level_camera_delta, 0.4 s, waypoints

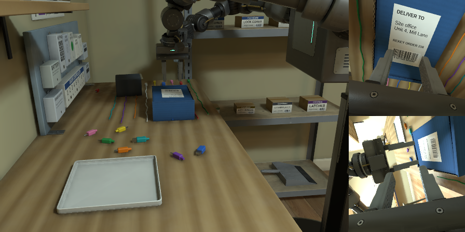R 5 182 1254, -19 34 -92, -3 93 36, 40. L -13 246 1120, -2 99 14, -100 -1 -8, 43. Base. Camera 371, -1 33 94, 100 2 0

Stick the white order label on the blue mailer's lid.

R500500499500500500500 L518465401500500499505 B500500500
